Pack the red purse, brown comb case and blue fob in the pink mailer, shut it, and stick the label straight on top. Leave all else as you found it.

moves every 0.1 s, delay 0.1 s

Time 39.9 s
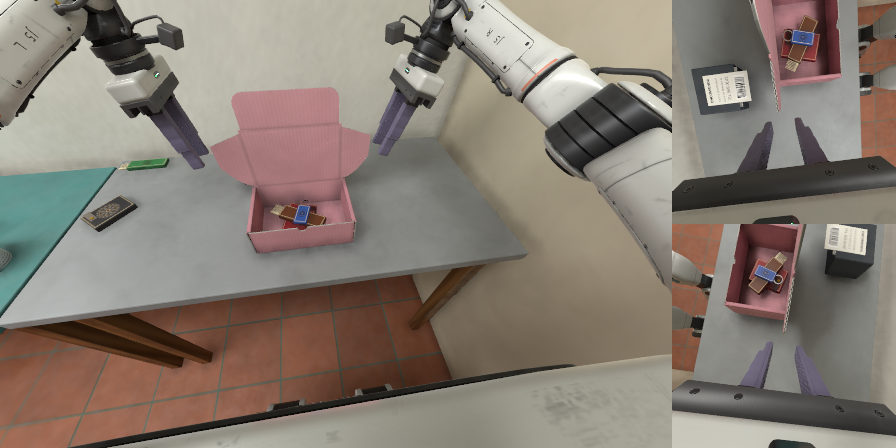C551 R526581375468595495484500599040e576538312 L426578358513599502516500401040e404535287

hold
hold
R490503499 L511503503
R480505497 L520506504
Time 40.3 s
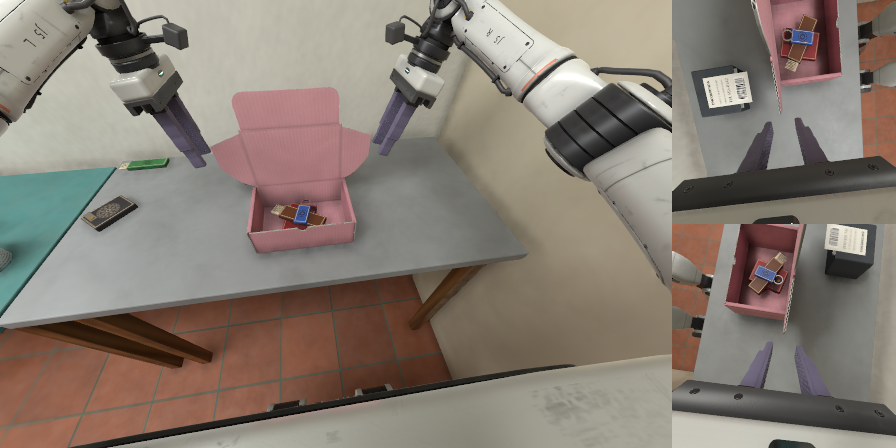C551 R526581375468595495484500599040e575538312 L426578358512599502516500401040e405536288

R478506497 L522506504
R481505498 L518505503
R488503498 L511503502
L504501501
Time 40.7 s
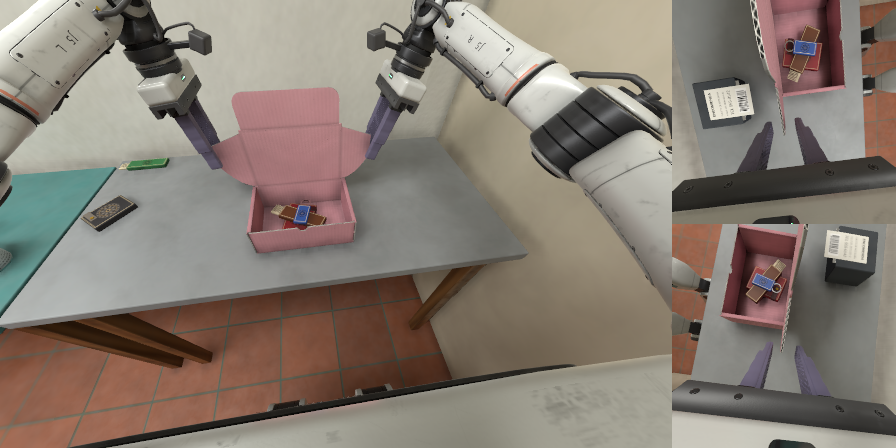C551 R517583373468595495484500599040e572539312 L435580360512599502516500401040e409536290

hold
hold
R500500500500500500460 L500500500500500500460
hold
hold
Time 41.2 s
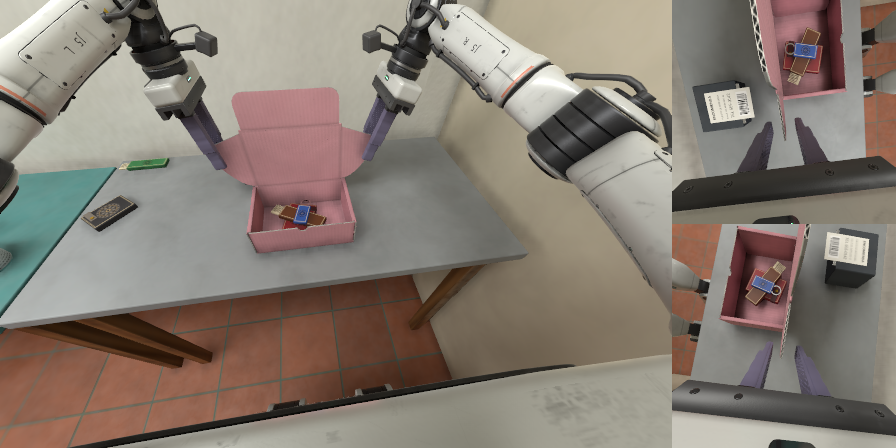C551 R517584373468595495484500599040e572539312 L435581360512599502516500401040e409536290

hold
hold
hold
hold
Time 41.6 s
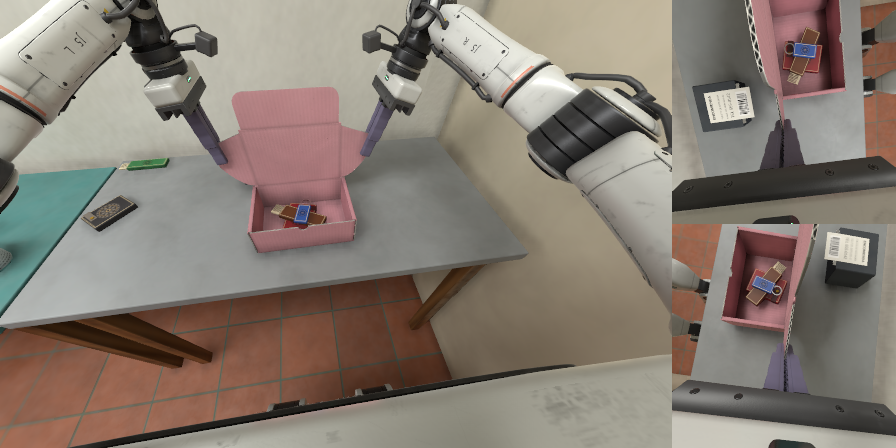C551 R517584373468595495484500599002e572539312 L435581360512599502516500401002e409536290

hold
R500500500500502500500 L500500499500498500500
R501500498500506500500 L500500497500494500500
R501500495500510500500 L501500495500490500500
R501500493500513500500 L502500494500487500500
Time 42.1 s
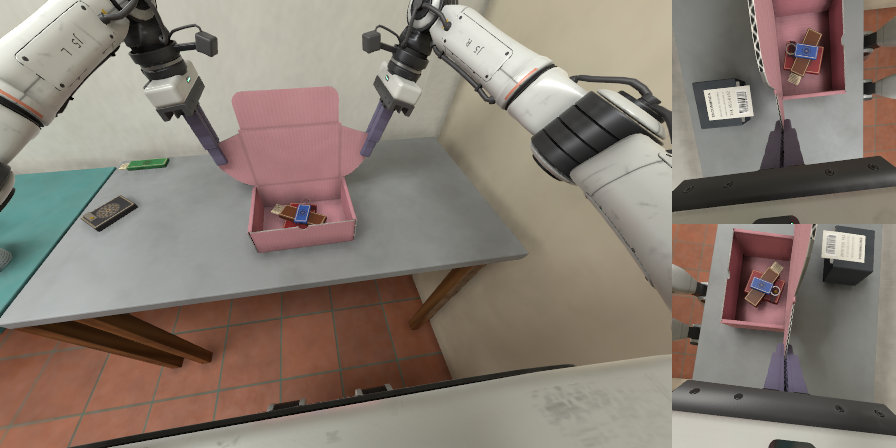C551 R517584372468595498492500600002e575540312 L436581359512599503524500403002e407537289

R500499492500516500500 L502500493500485500500
R499499491500517500500 L503500492500483500500
R499500490500518500500 L504500492500481500500e489499494
R498500490499519501500 L504500492499481500500e490498493
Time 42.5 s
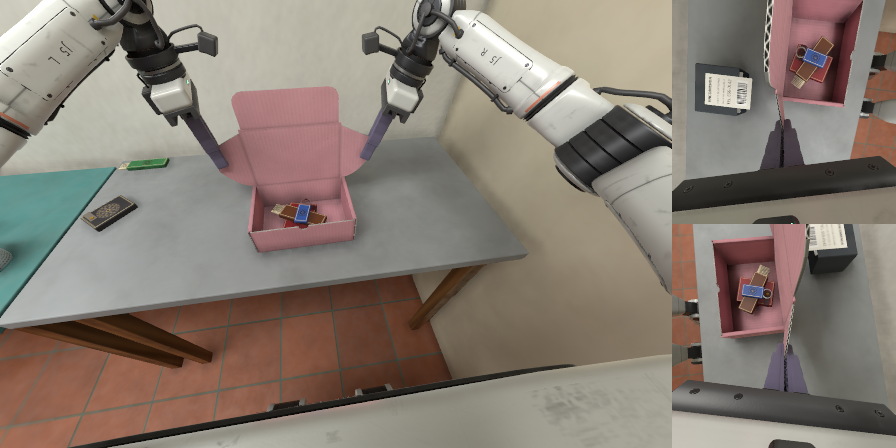C551 R517584368468595506517499599002e584543309 L437581356511599507547501412002e402539286

R497500491499519501500 L505500492499481500500e494499497
R496500492499519500500 L505500493499481500500
R496499491500519500500 L506500493500481500500
R496500491500518500500 L507500493500481500500
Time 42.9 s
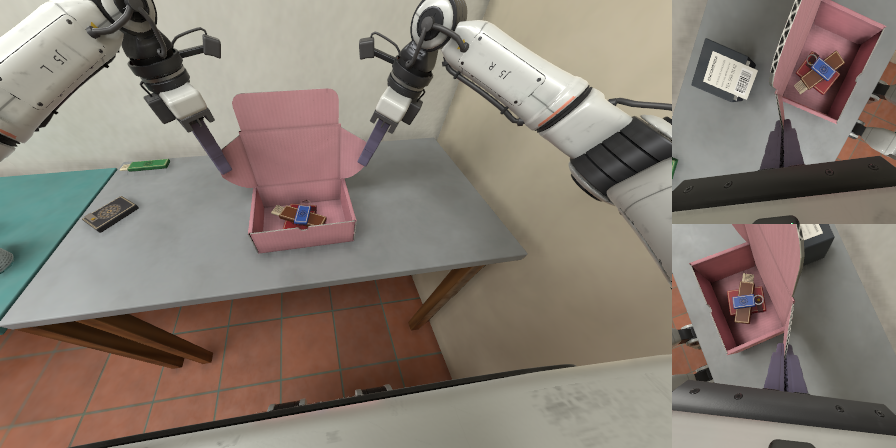C551 R515585364471595515544500590002e589545308 L439581353508599509570500429002e399540285

R495500492500518500500 L507500494500482500500
R494499493499519500500e500500500 L507500495499482500500e498495499
R494499493499519500500e497502501 L508500495499481500500e499491499
R493499493500518500500 L508500495500481500500
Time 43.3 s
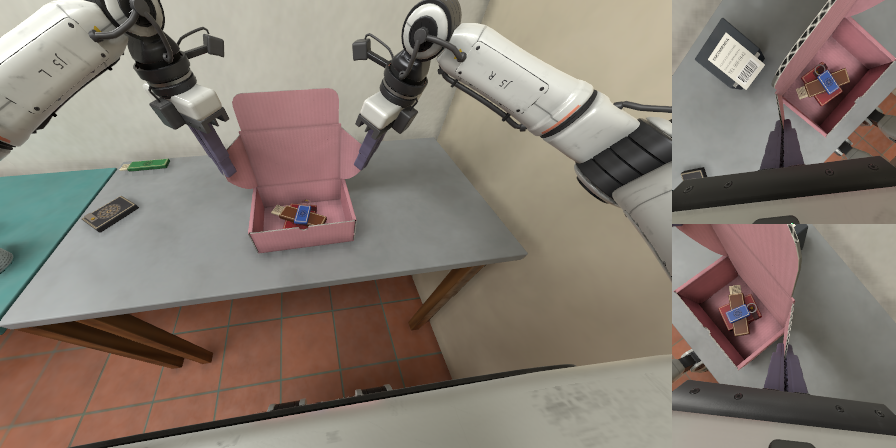C551 R513584361476595522567500574002e589545308 L442581350506599511587500451002e398538284

R493500493500518500500 L508500496500482500500
R492500494500518500500 L508500497500482500500
R492500495500519500500 L509500498500481500500
R492499495500519500500 L509500498500481500500
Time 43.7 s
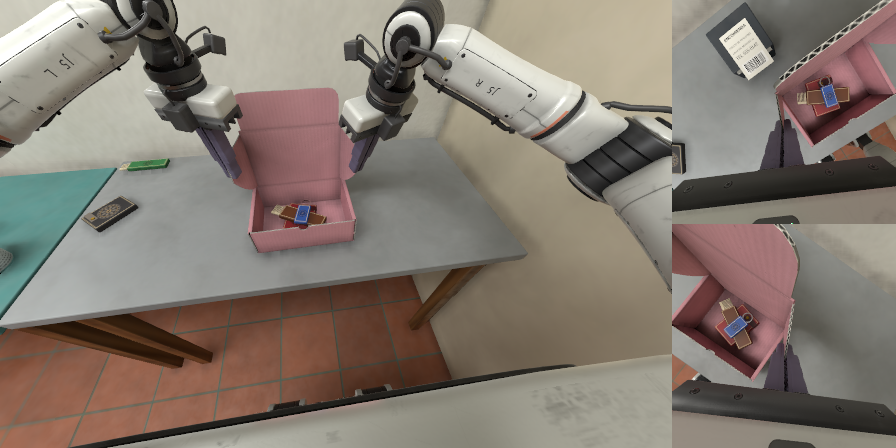C551 R510584358483594528585500552002e585545309 L446581349503599512597500477002e400538285

R492500495501518501500 L509500498501482500500
R492501495502518501500 L509501497502482500500
R492503494505517502500 L509503496505483500500
R493505492509515502500 L508506494509485500500
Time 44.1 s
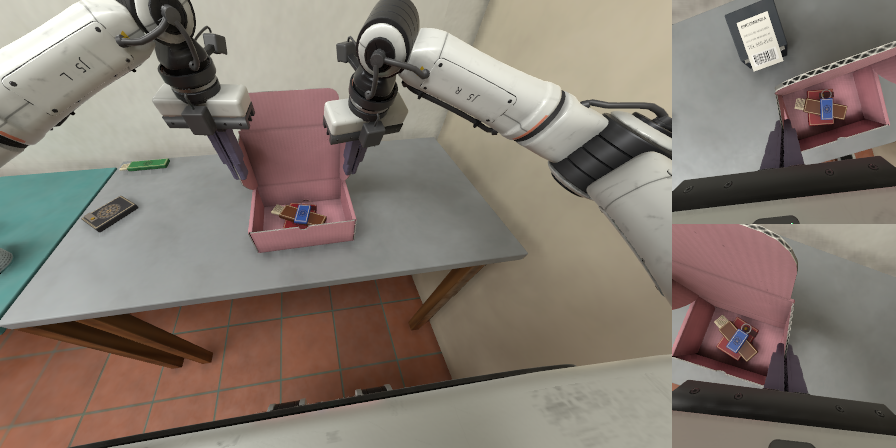C551 R506585356490593536596499528002e581545310 L450582348499599517600501504002e401538286

R495508491513511503500 L506508492513489501500
R498510491515507504500 L505510491516492501500
R500511492516504504500 L504511490517495502500
R500512493517503503500 L503512490517498502500
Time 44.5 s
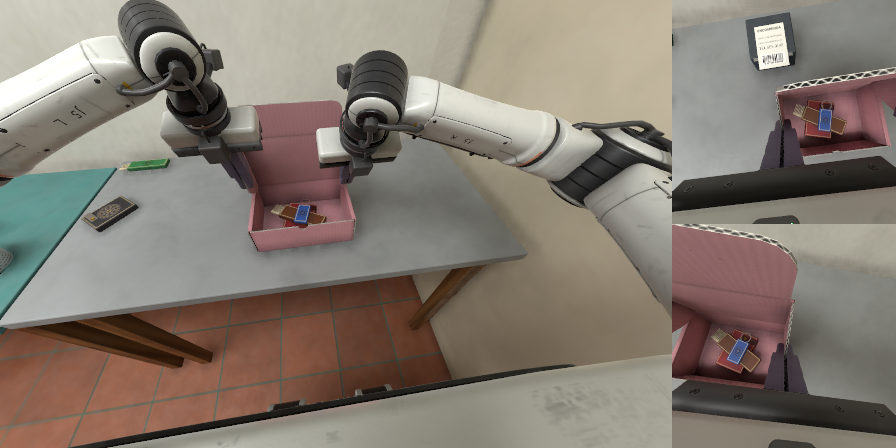C551 R505589353491582557599500516002e584549309 L452586344493592539599500517002e394543281

R501513493517502503500 L502514491518499502500
R501513494517501503500 L501514492518500503500
R501512495516500502500 L501513493516500502500
R501510497513500502500 L501511495513500502500
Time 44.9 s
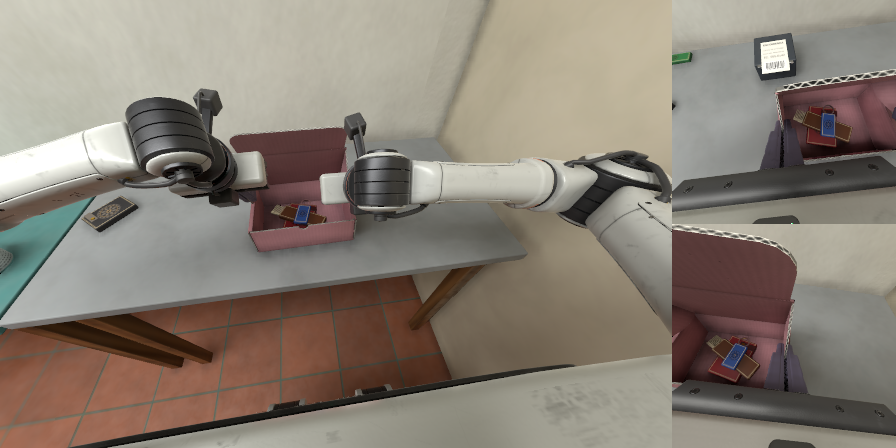C551 R505594350488563576599501515002e588557306 L453591340490578561599499517002e389549276

R500507499508500501500 L501507497509500501500
L500503499
R500501500500500500500 L500501500
R500500500
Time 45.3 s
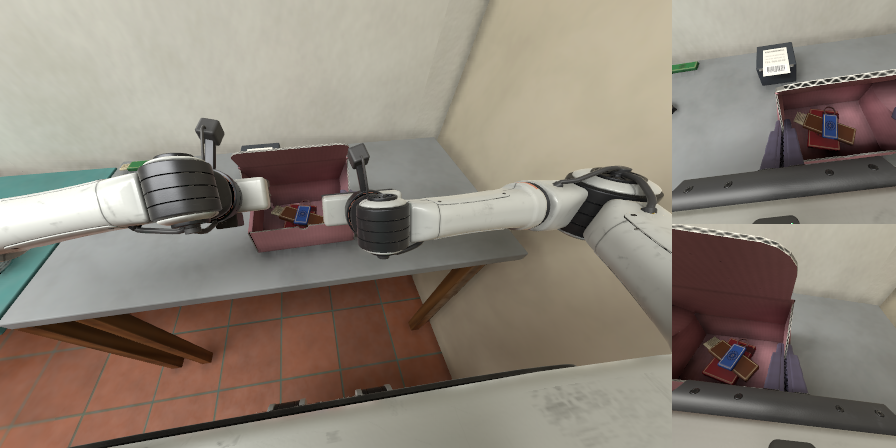C551 R505596349487557581599501515002e588559305 L453593340489573567599499517002e388551275

hold
L500500500500500500522
hold
hold
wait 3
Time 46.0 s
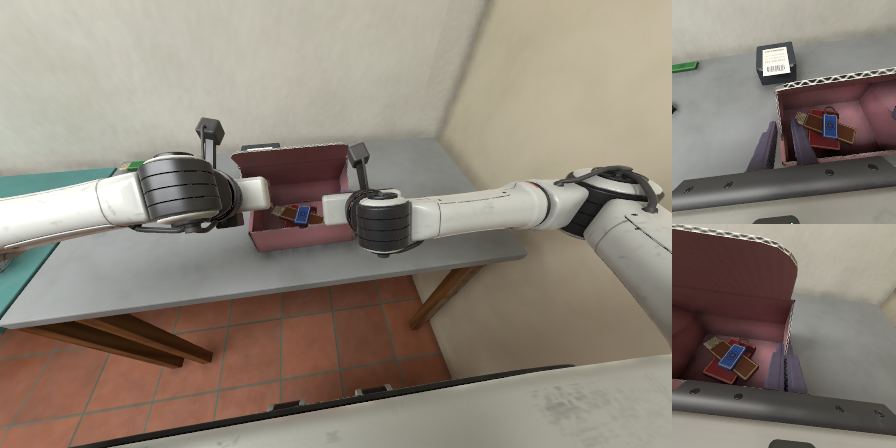C551 R505596349487558581599501515002e588559305 L453593340489573567599499517024e388551275

L501496496
L502488488
L502481482500502500500
L501477479499506501500
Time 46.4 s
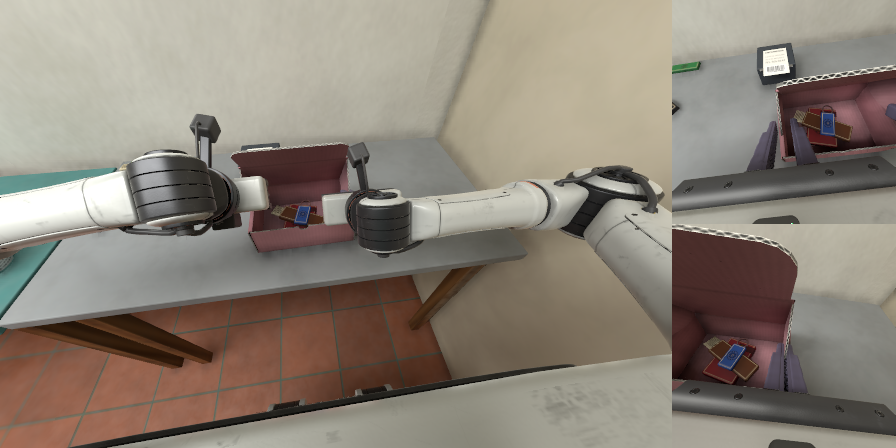C551 R505596349487558581599501515002e588559305 L454589335490573567599499516024e387549275

L497477483498511502500
L491479492496515503500
L485480499494517503500
L482479503494518504500
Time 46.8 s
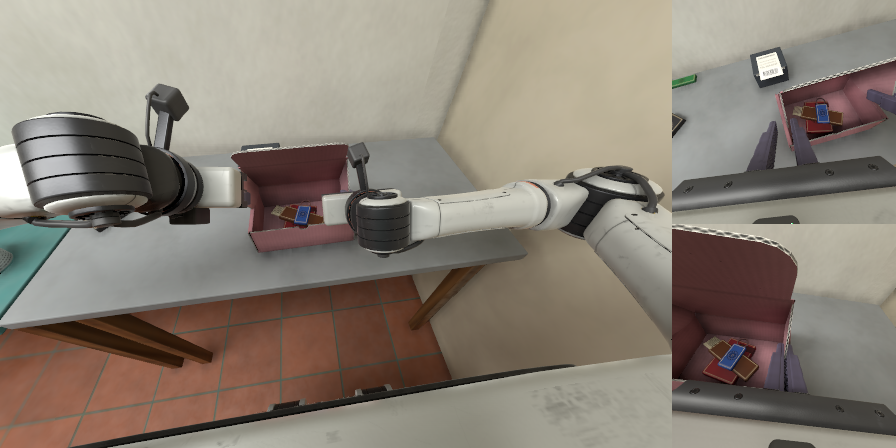C551 R505596349487558581599501515002e588559305 L450579331500577564600503495024e379543267

L482477505496518505530
L483476507498518505500
L485476508500518505500
L488477510501518506500
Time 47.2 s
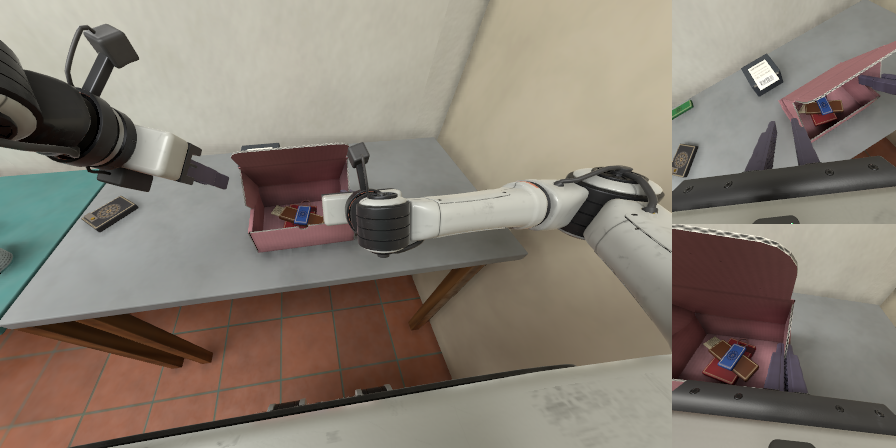C551 R505596349487558581599501515002e588559305 L443569333512579560594510469049e373539257

L492479511502518506500
L497480512503518506500e499491497
L502481513504518506500e501494502
L507482514505518506500e504497507
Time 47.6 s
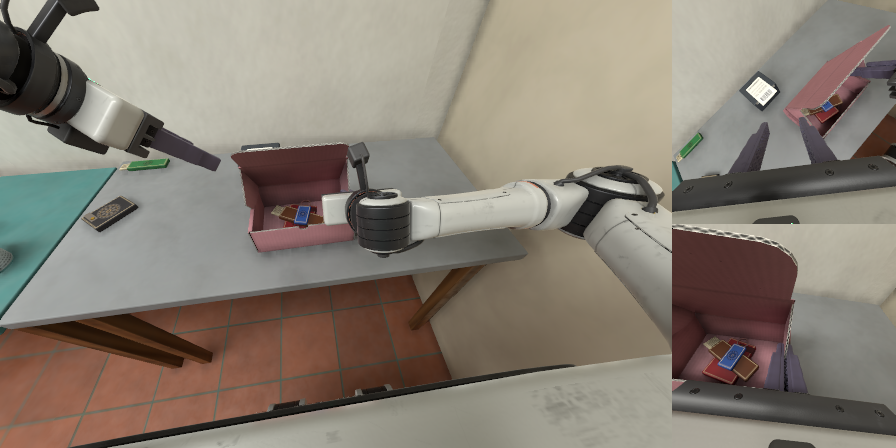C551 R505596349487558581599501515002e588559305 L441560338521578558581520445054e373536256

L513486514504518506500e506498511
L519487514504518505500e509495514
L525490514504518505500e512496518
L530492514504518505500
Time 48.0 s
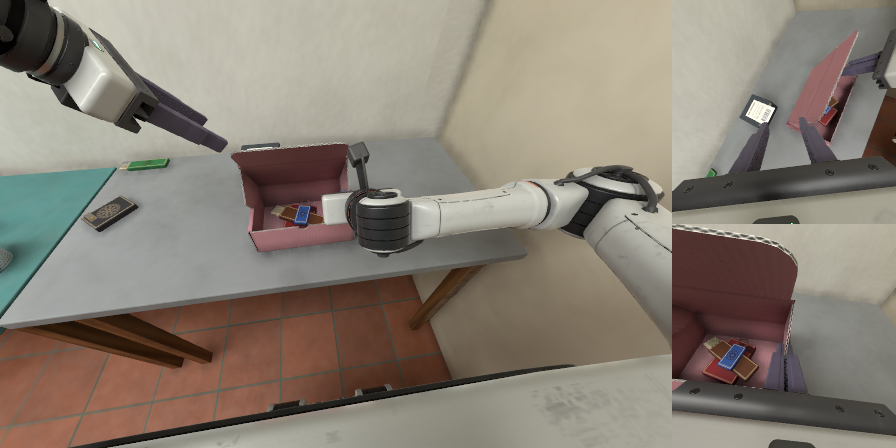C551 R505596349487558581599501515002e588559305 L449554345530577556561529427054e377534263

L536496513503518504500
L541499512501518504500
L542502509500518504500
L540504505500518504500
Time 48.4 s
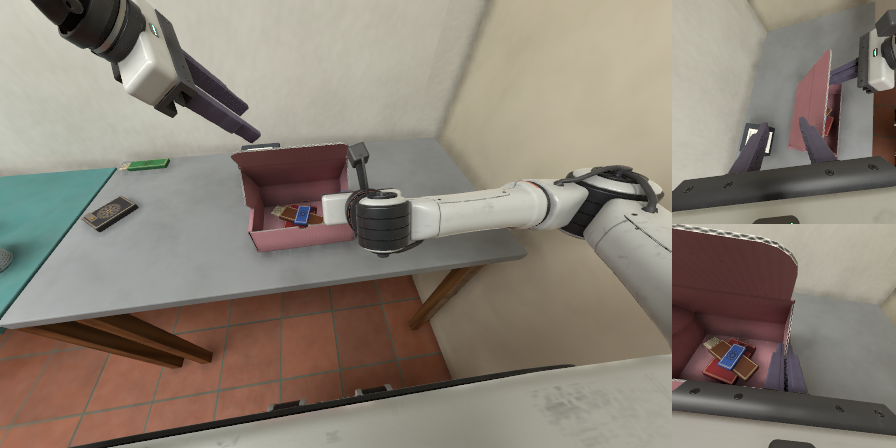C551 R505596349487558581599501515002e588559305 L466553350540579547537534413054e387533275

L532505498499517504500
L521506491499514504500
L512508484500510503500
L506513479
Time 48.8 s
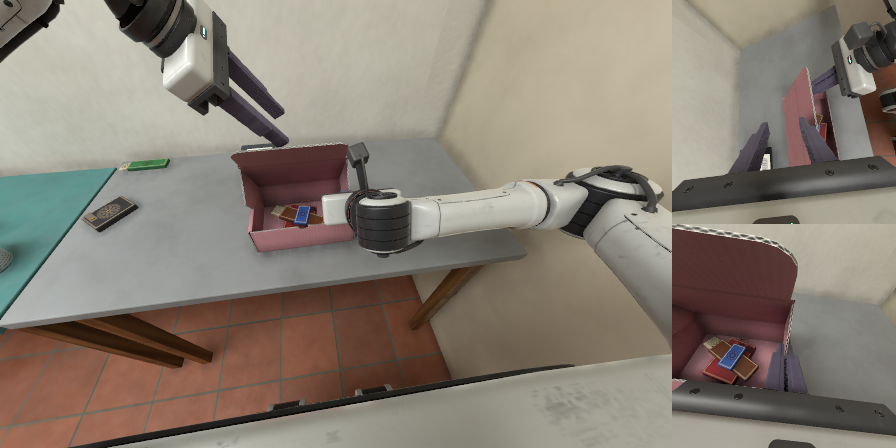C551 R505596349487558581599501515002e588559305 L476556346544581538515534407054e392533280

L503518479
R501500500500501500500 L503524482
R501499501 L502528488
L500531495
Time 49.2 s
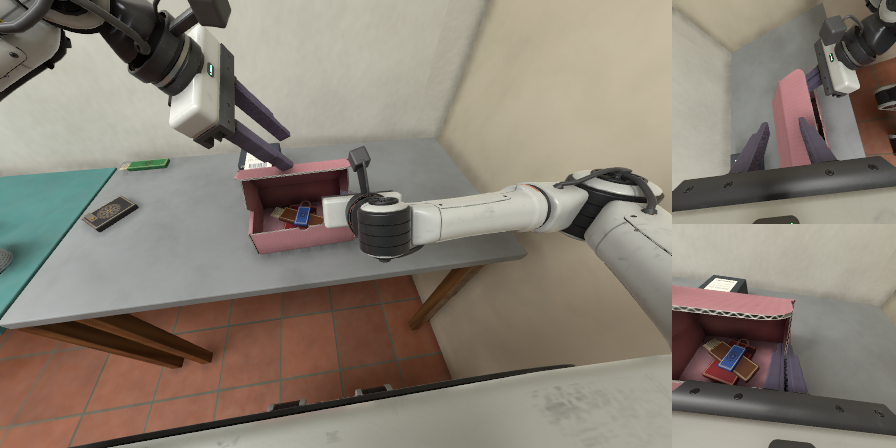C551 R505596349486556582599501516002e588560305 L478564339545581538515535408053e388538277

L499528500
L499522504
L499512502
L500499498
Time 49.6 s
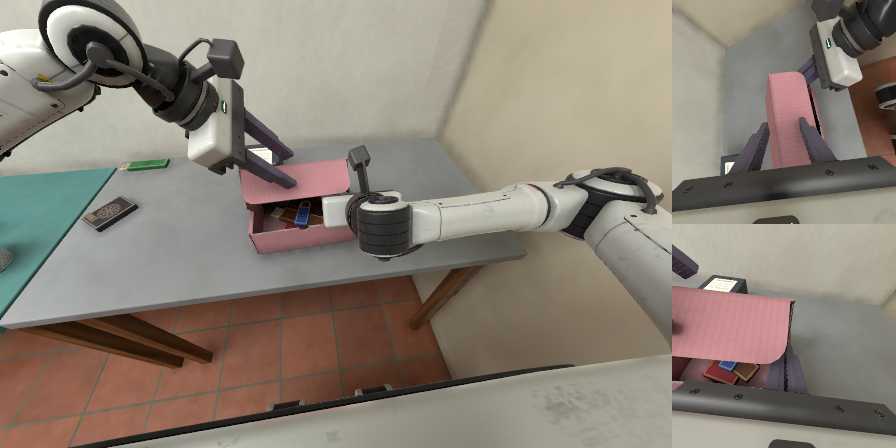C551 R505596349486557581599502515002e588560305 L478572340545581538515535407054e388542276

L500489496
L500484497
L499487499
L499493500
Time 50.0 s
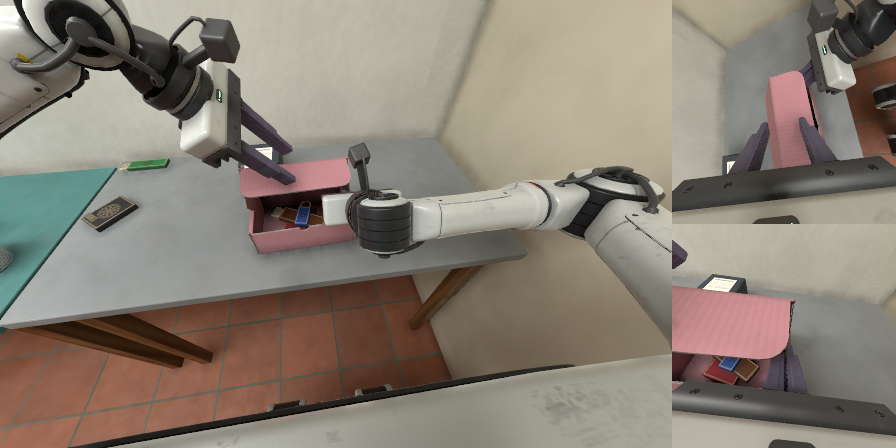C551 R505596349487558581599501515002e588559305 L478567339545581537515534407054e388539276

L500498500
hold
hold
R501500501501501500518
hold
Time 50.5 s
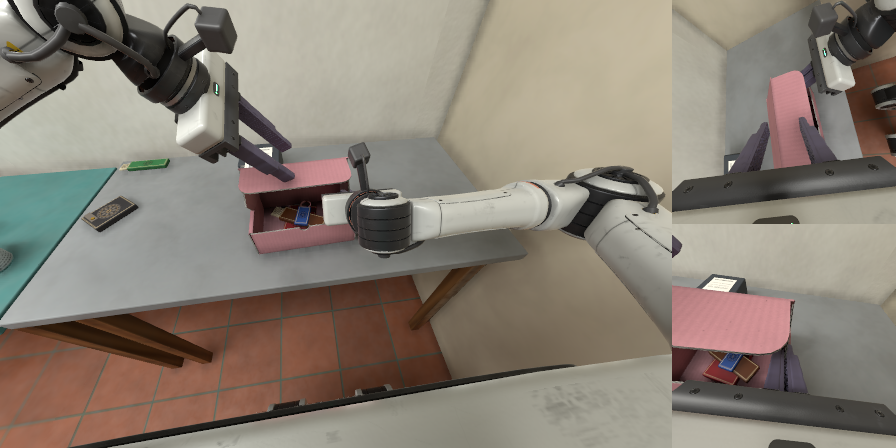C551 R505596349487558581599502515002e588559305 L478566339544581537515534407054e388539276

R500500500
R499500500500500499500
hold
hold
